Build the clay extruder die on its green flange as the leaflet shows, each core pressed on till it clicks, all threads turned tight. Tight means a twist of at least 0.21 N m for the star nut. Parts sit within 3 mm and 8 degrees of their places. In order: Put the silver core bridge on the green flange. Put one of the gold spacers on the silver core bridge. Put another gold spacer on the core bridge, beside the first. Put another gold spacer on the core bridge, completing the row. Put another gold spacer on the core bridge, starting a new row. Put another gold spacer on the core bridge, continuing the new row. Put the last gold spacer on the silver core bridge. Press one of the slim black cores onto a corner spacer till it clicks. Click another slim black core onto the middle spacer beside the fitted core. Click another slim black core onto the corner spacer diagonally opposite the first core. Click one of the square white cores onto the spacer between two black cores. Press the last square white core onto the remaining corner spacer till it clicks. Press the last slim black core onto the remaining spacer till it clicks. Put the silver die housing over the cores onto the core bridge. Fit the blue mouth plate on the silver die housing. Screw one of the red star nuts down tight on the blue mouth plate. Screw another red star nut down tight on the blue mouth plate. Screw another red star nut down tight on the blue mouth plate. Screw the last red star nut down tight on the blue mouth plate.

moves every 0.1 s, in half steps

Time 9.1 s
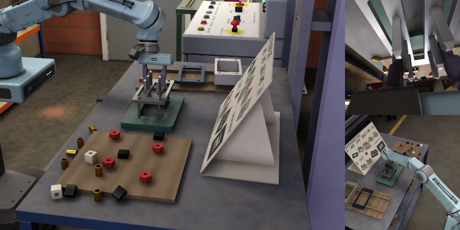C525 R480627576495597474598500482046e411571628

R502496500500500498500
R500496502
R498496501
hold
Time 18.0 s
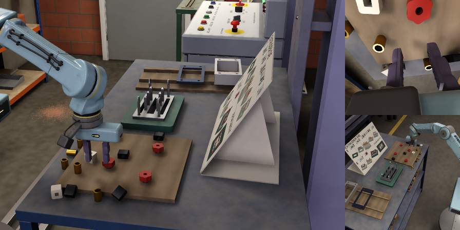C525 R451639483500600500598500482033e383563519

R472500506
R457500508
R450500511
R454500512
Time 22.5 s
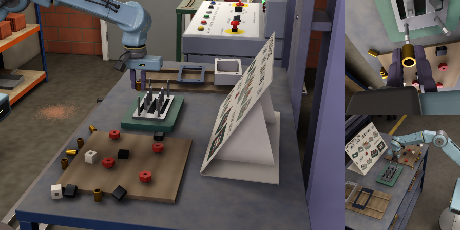C525 R475623561500600500598500482016e394551559

R526524557
R512536527
R504524507
R501508502
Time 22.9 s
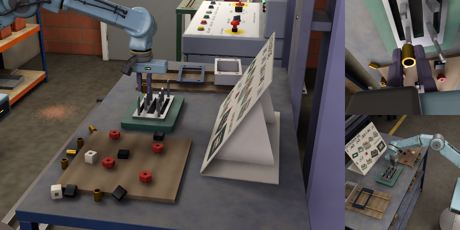C525 R477629567500600500598500482016e399556563

hold
hold
hold
R502510499
R505520497
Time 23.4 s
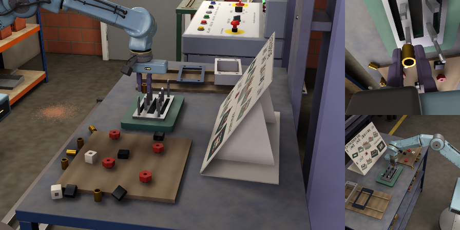C525 R477629567500600500598500482016e399556563

R504526499
R500528500
R500536500
R500544500
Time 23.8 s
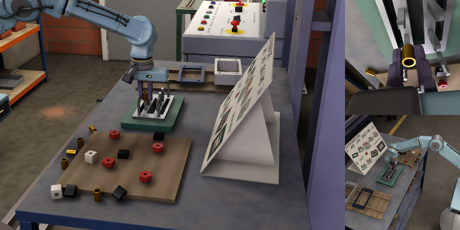C525 R478636567500600500598500482016e400559563

R500544500
R500536500
R500520500
hold
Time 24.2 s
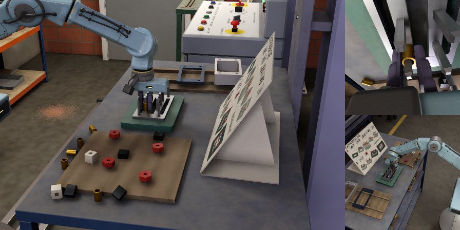C525 R478643567500600500598500482016e402562562

hold
R500502500500500500510
R498500500500500500507
R498498500
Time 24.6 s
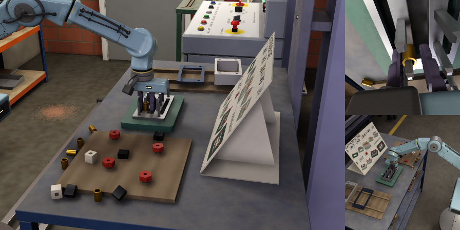C525 R478643567500600500598500482023e402562562

R498492500
R500476502
R500458500
R497436497500502500500
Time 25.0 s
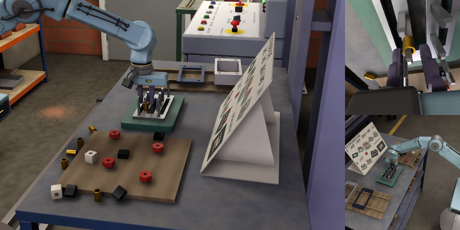C525 R477636567500600500598500482023e401559563

R490426489500508500500
R473440467500526502500
R454466444501544504500
R443496429499554504500
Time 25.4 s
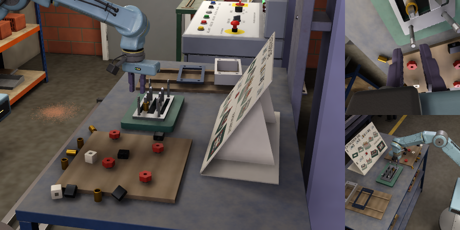C525 R470626558499600500591501459023e394550560

R439518426499558504500
R440530424499558504500
R438532422499558504510
R437530426497558503500e475482467
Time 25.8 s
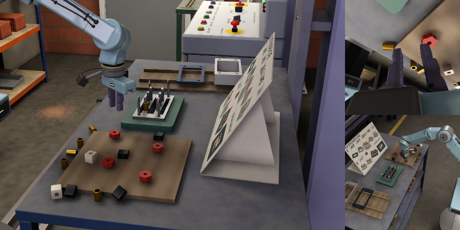C525 R456632542496600500565503424028e387544554

R439530426497558505500
R438532424497558505500
R438532424497558503500
R441530429495556503500
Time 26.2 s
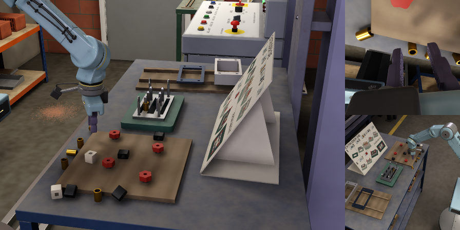C525 R443639525493600501526502403033e383541548

R444528431495554505500
R456522444497544503500
R468516460498530501500
R482510479498516501500
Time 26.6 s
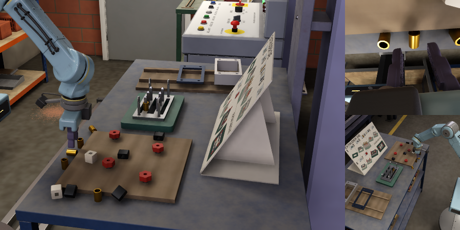C525 R434643515491600500497500400033e381541544

hold
hold
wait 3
R501498502
hold
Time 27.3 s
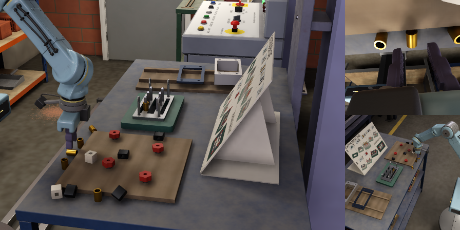C525 R433643515491600500496500400033e381541544

hold
hold
R501512496500512492500
R501526494500522484492
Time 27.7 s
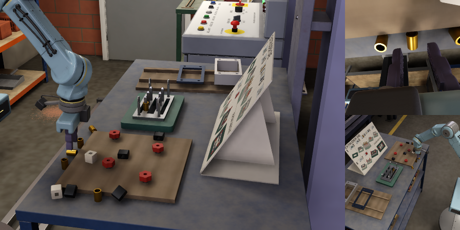C525 R434645514495600500490500400033e381541544

R499536494499518487500
R500538498499508494500
R500526498
R499508496500502498475
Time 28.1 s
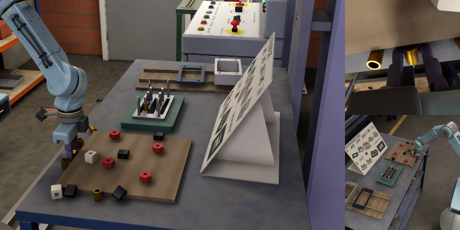C525 R434651513500600500484500401023e382543541

hold
R500500498
hold
hold
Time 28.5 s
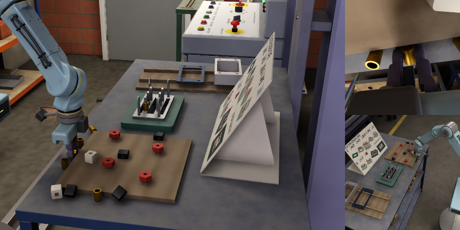C525 R434651513500600500484500401016e381543541

hold
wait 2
R500496500
R500480500500498500500
R506464501500490500500
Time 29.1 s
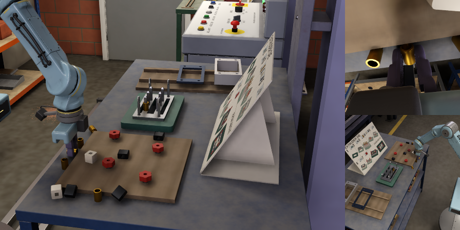C525 R434650513500600501484501401016e381543541

R526468502498464500500
R546482505500434500500
R556494505500420500500
R558496505500416500500
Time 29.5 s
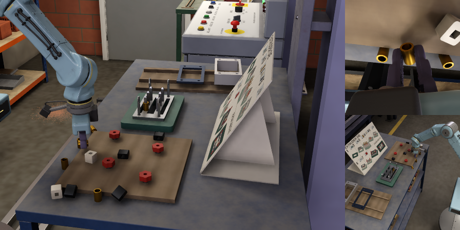C525 R442645514500600500526500404016e382545539

R558500507500418500500
R554506505500422500500
R538518503500444498500
R522526503500468498500
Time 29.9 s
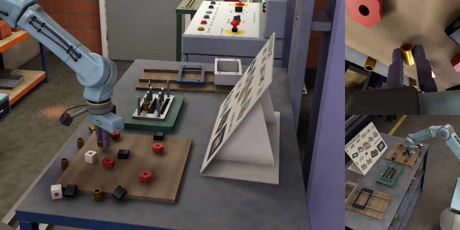C525 R453646515500600500572501431016e386553535

R508518500500486500500
R502506500500496500500
hold
hold
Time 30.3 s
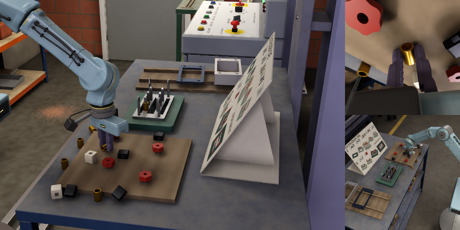C525 R454648515500600500577500436016e387555535

R500502502500500500510
R500502502500500500507
hold
hold
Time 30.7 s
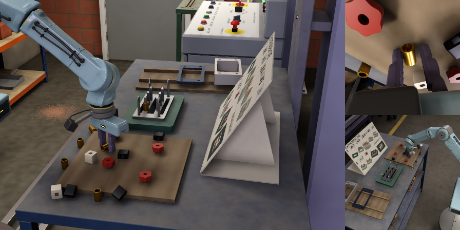C525 R454649515500600500577500436023e387555535

R498498500
R498496501
R498486501498502501500
R500474500492500506500
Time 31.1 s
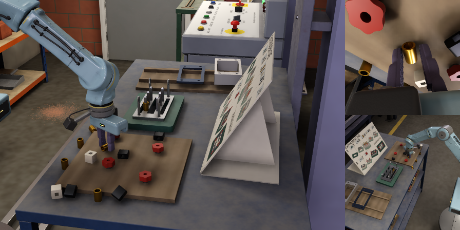C525 R454647515500600500577500436023e387554535

R500470500482500514500
R498478500467500527500
R498486501454500537500
R498490501450500540500
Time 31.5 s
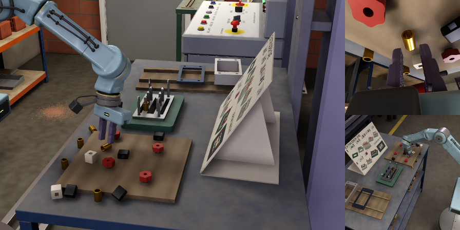C525 R453642515481596478577500436023e394555548

R496490501450500540510
R498490501449500541500
R500494502456500537500
R500496502466500529500
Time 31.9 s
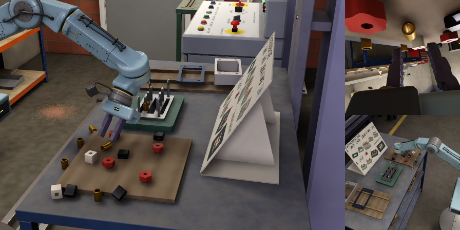C525 R453640516457574448577500436033e405566563

R498496500477500517500
R500498502
hold
hold
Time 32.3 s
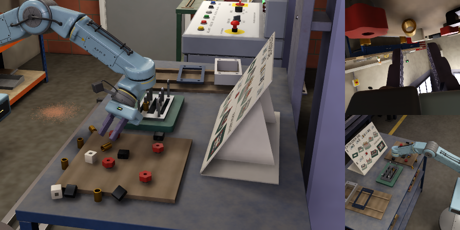C525 R453640516451565441577500436033e407571567

hold
R501514496500498502492
R503528495
R503534495
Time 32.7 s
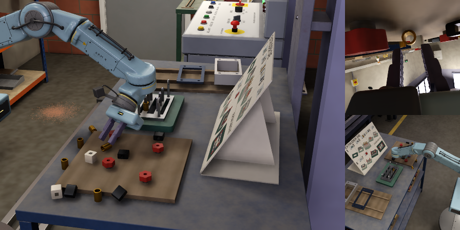C525 R453644515451564441577500437025e408573567

R500530498
R500520498
R503506497500500500475
hold
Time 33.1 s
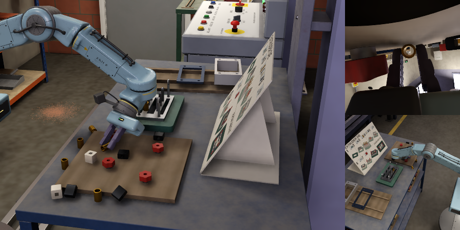C525 R453647514451564441577500437017e409576566

R502500499
hold
hold
hold
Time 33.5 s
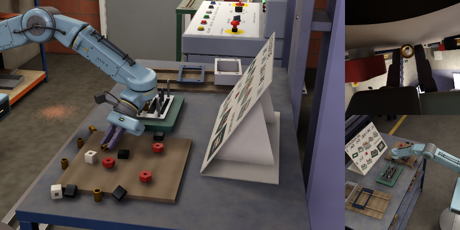C525 R454647514451564441577500437016e409576566

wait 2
R500496500
R500476500
R501456504499502496500
R511442525495508476500
